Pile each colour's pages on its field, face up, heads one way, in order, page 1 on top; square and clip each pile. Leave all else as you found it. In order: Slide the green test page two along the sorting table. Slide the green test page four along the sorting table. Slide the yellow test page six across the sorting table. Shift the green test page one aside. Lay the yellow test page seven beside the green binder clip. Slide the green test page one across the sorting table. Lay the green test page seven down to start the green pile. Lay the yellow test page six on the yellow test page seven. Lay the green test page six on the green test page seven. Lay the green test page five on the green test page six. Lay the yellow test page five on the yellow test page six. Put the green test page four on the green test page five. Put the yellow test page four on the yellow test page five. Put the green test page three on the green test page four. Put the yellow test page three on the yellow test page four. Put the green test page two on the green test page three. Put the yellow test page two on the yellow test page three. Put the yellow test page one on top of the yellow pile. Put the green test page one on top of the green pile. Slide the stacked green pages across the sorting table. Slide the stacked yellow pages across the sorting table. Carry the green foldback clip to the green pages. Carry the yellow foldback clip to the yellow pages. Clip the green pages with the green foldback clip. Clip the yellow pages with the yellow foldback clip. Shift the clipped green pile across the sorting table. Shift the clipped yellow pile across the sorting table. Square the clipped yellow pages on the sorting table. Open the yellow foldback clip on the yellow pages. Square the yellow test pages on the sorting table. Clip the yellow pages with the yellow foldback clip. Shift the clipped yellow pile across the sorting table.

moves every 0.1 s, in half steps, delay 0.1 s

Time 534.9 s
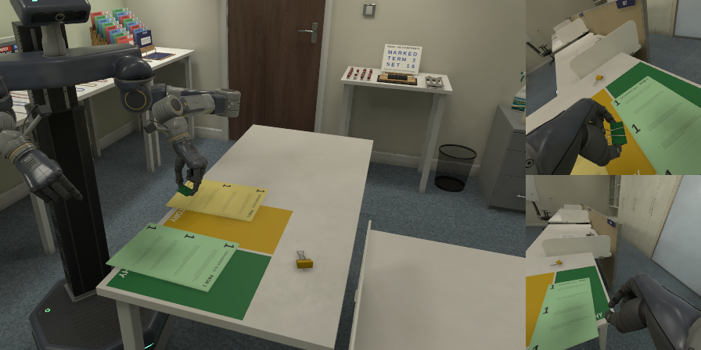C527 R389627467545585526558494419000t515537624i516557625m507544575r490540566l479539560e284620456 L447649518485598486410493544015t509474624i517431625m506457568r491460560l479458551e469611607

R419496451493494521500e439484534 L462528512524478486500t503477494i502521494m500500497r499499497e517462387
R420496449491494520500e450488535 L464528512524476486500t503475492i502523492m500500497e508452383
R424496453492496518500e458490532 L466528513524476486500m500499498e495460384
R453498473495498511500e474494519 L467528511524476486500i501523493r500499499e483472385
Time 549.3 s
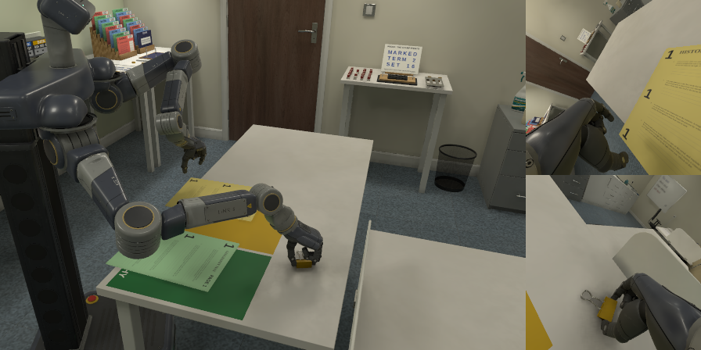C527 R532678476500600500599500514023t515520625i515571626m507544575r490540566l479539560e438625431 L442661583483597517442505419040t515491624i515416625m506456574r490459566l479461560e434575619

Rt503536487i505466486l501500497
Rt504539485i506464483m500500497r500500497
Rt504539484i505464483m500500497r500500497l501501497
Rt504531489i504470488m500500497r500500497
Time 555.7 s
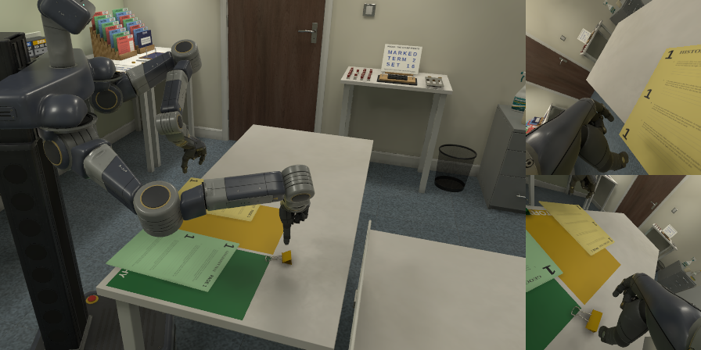C527 R519659485500600501507499600039t515510624i515583625m506543574r490540566l479539559e448617439 L442661583483597517442505419040t515491624i515416625m506456574r490459566l479461560e434575619

R440470546499534502500
R434474550499536502500
R432476551502534501500
R432476551502534501500e469498471
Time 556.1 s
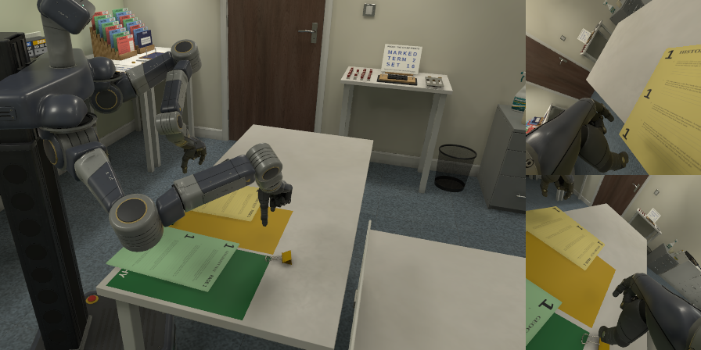C527 R506652495500600500532500595039t515510624i515583625m506543574r490540566l479539559e439619429 L442661583483597517442505419040t515491624i515416625m506456574r490459566l479461560e434575619

R432476551500536500500e476484474
R432476551500536500500e486480483
R432476551502534501500e495478491
R434476550501534503500
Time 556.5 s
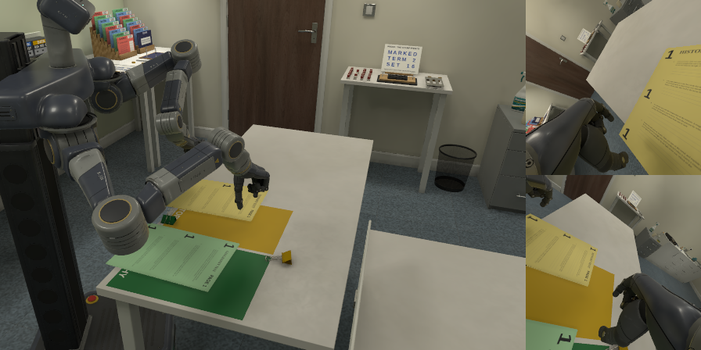C527 R491647506501600500556499583039t515510624i515583625m506543574r490540566l479539559e433617423 L442661583483597517442505419040t515491624i515416625m506456574r490459566l479461560e434575619

R434476550499536502500
R434476550500536500500
R448482538502528501500
R475490517502514501500
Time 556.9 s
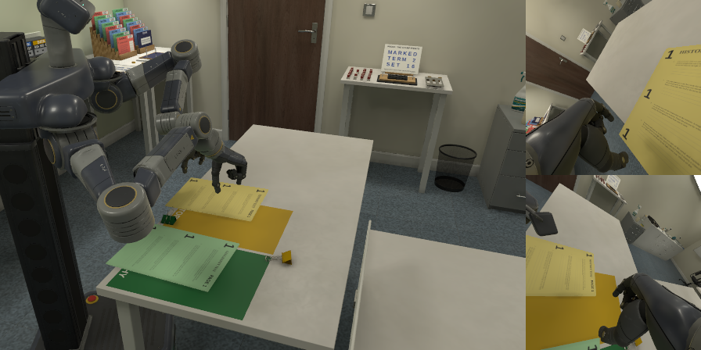C527 R477642516501600500576499565039t515510624i515583625m506543574r490540566l479539559e436610424 L442661583483597517442505419040t515491624i515416625m506456574r490459566l479461560e434575619

hold
hold
hold
hold
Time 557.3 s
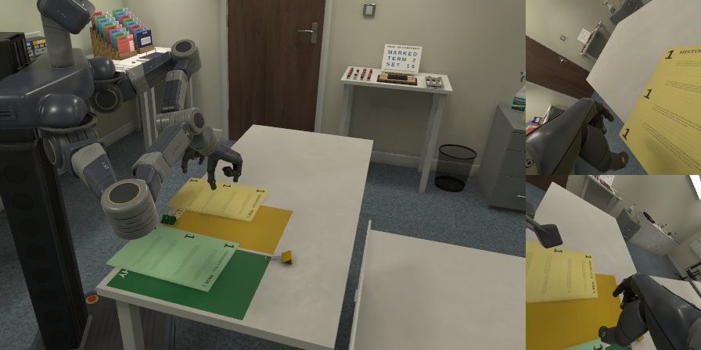C527 R476641517501600501578499563039t515510624i515583625m506543574r490540566l479539559e438609426 L442661583483597517442505419040t515491624i515416625m506456574r490459566l479461560e434575619

R497500503
hold
hold
R497500501
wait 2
B500500498
B500500492
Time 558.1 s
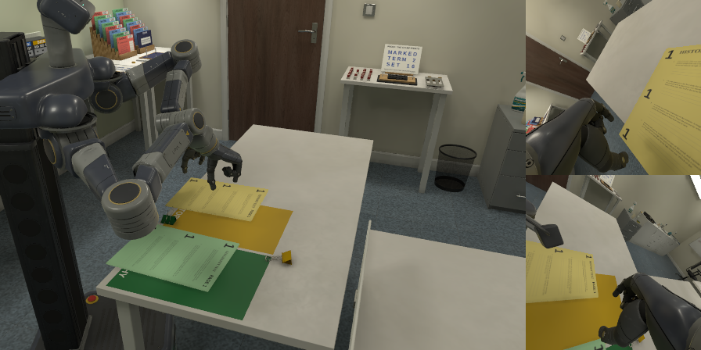C527 R475642517500600501578499563039t515510624i515583625m506543574r490540566l479539559e438609426 L442661583483597517442505419040t515491624i515416625m506456574r490459566l479461560e434575619

B500500484
B500500476
B500500468
B500500460
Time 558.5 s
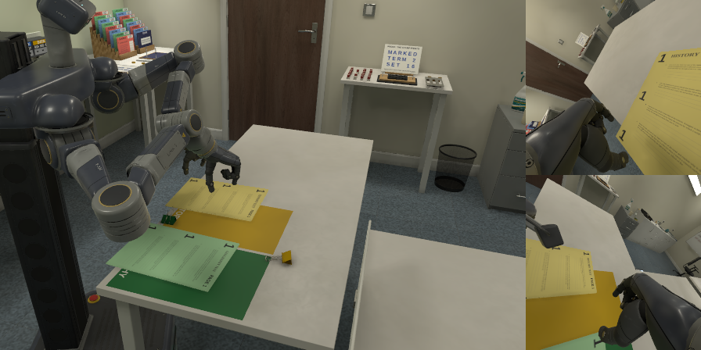C527 R475642512501600501581499559039t515510624i515583625m506543574r490540566l479539559e433609422 L444661579484597518438504421040t515491624i515416625m506456574r490459566l479461560e438575615

B500500453
B500500447
B500500441
B500501435
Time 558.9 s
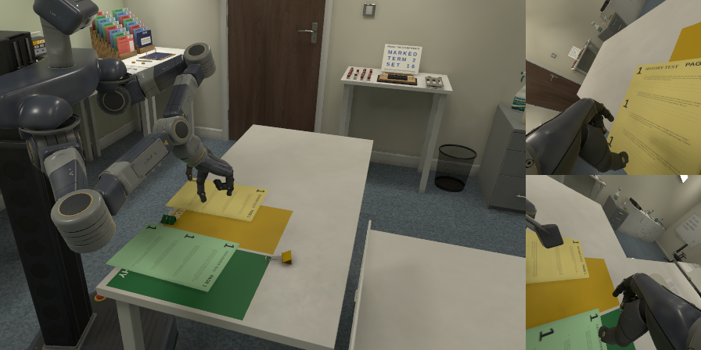C527 R471642496501600501588499547039t515510624i515583625m506543574r490540566l479539559e417609413 L450661567487597520428504431040t515491624i515416625m506456574r490459566l479461560e449575603

B500501430
B500500427
B500500424
B500500422
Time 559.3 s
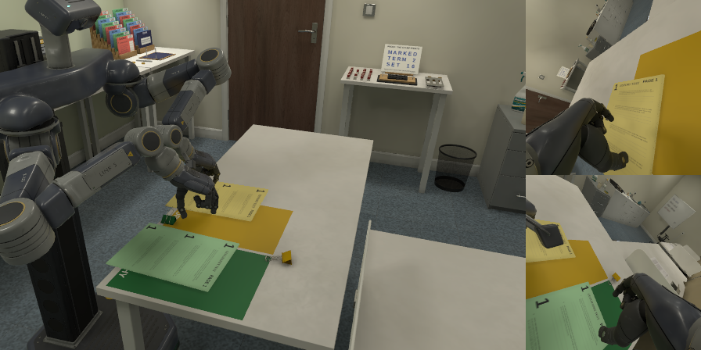C527 R462642474501600500596499527039t515510624i515583625m506543574r490540566l479539559e391609404 L456661547491597522415504448040t515491624i515416625m506456574r490459566l479461560e463575583

B500500420
B500500419
B500500419
B500500421
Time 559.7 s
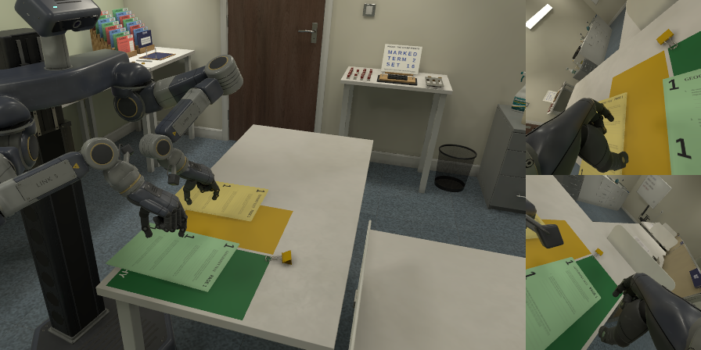C527 R445642450501600500600499503039t515510624i515583625m506543574r490540566l479539559e359609400 L457661523497597524405504470040t515491624i515416625m506456574r490459566l479461560e472575556

B500501423
B499501426
B500500430
B500500435
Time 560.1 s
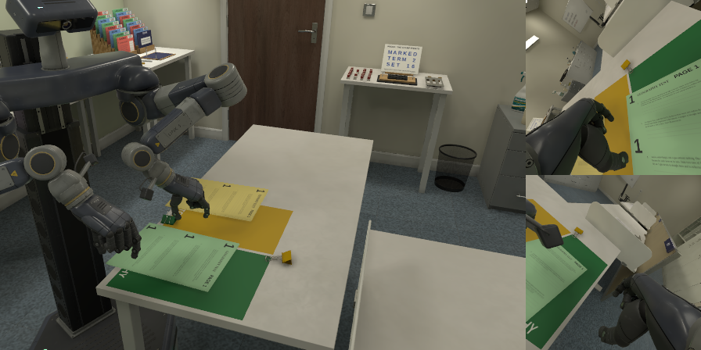C527 R423642433501600500598499479039t515510624i515583625m506543574r490540566l479539559e328609404 L453661500503597524400504494040t515491624i515416625m506456574r490459566l479461560e475575529

B500500439
B500500445
B500500452
B500500459
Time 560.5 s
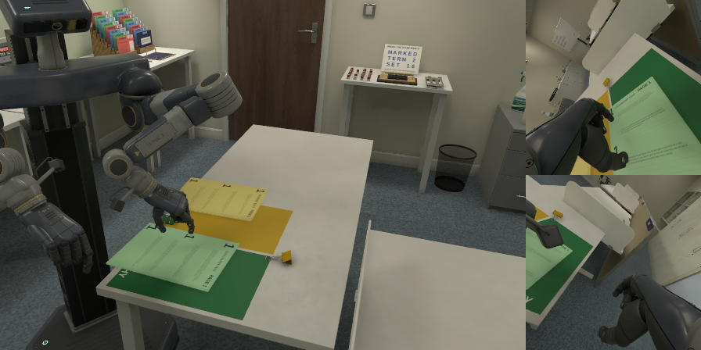C527 R403642422501600500592499460039t515510624i515583625m506543574r490540566l479539559e305609413 L445661483508597523401505513040t515491624i515416625m506456574r490459566l479461560e473575507

B500500466
B500500474
B500500482
B500500490
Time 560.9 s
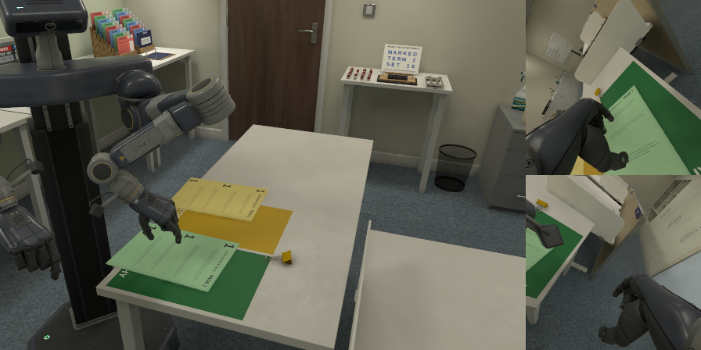C527 R391642418501600500587499451039t515510624i515583625m506543574r490540566l479539559e292609419 L439661474510597522403505524040t515491624i515416625m506456574r490459566l479461560e470575495

hold
hold
hold
hold
